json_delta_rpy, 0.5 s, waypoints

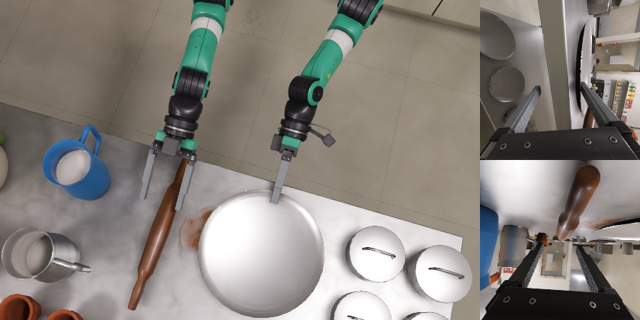R 686 -201 907, 91 -8 -40, 9 100 0, 67. L 606 32 814, 91 -8 -40, 40 -4 91, 80. Base. Camera 845 4 1815, -29 -7 -95, -21 98 -1

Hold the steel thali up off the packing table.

{"right": {"position": {"x": -1.3, "y": 0.0, "z": -0.3}, "rotation": {"roll": -0.2, "pitch": 0.2, "yaw": -0.1}}, "left": {"position": {"x": -70.5, "y": 6.3, "z": 6.9}, "rotation": {"roll": -0.5, "pitch": -5.5, "yaw": 0.2}, "grip": 0.93}, "base": {"forward": -0.2, "left": -0.2, "turn_left": 0.0}}
